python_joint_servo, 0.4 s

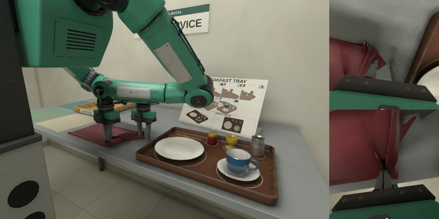R joints 43 20 -107 125 -144 92 -68, 210 -20 32, 0 0 -100, -1 -100 0, 2. L joints 46 3 -95 97 -135 89 95, 336 -116 16, -1 0 -100, 0 -100 0, 35. Torso joints 788. Base. Camera -258 -571 335, 84 49 -25, 50 -86 0
right.servo_j([0.754, 0.351, -1.862, 2.178, -2.517, 1.607, -1.195])
right.gripper.move(0.002)
left.servo_j([0.798, 0.061, -1.654, 1.686, -2.348, 1.548, 1.666])
left.gripper.move(0.035)
torso.move(0.788)
base.move(0.000, 0.000, 0.000)

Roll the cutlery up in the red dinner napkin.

right.servo_j([0.754, 0.352, -1.862, 2.178, -2.518, 1.606, -1.195])
right.gripper.move(0.000)
left.servo_j([0.794, 0.061, -1.656, 1.679, -2.352, 1.541, 1.664])
